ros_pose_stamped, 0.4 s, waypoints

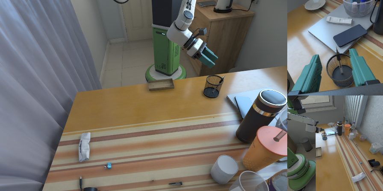R 255 497 197, -15 83 -54, 98 18 0, 50. Camera 917 686 620, -49 -52 -70, -65 75 -10
pose: {position: {x: 0.2546, y: 0.4970, z: 0.1972}, orientation: {x: -0.562, y: -0.672, z: -0.309, w: 0.370}}
gripper: {position: 0.0502}

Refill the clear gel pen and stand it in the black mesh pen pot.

finished: true
